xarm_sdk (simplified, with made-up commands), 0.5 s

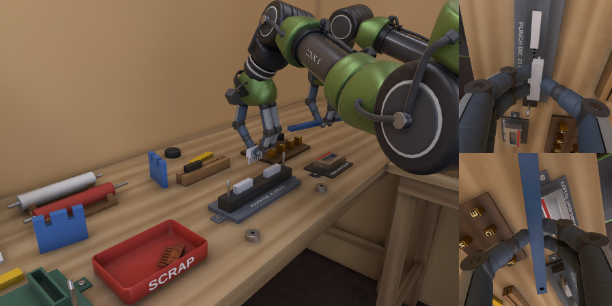R 523 -265 112, -7 2 -100, -95 30 7, 9, tips 0 -13 144, 12 13 147, -12 13 147. L 531 -5 112, -7 0 -100, 100 0 -7, 6, tips 0 12 144, 12 -11 146, -12 -11 147. Base. Camera 121 535 368, 62 -69 -37, -75 -67 0
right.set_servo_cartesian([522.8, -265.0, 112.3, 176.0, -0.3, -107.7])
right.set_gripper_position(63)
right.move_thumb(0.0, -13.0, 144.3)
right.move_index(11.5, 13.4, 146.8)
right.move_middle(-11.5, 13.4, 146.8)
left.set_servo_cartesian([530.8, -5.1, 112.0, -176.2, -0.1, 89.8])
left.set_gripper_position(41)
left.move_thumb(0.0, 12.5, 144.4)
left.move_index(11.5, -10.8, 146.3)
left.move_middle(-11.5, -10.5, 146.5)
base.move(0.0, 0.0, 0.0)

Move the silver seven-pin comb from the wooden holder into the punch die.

right.set_servo_cartesian([523.1, -264.9, 113.0, 176.0, -0.3, -107.7])
right.set_gripper_position(0)
right.move_thumb(0.0, 15.4, 128.1)
right.move_index(11.5, -11.5, 134.9)
right.move_middle(-11.5, -10.1, 134.9)
left.set_servo_cartesian([521.3, -3.0, 78.4, -175.8, -0.2, 89.7])
left.set_gripper_position(0)
left.move_thumb(0.0, -6.5, 134.8)
left.move_index(11.5, 5.3, 139.1)
left.move_middle(-11.5, 4.9, 139.3)
base.move(0.0, 0.1, 0.0)
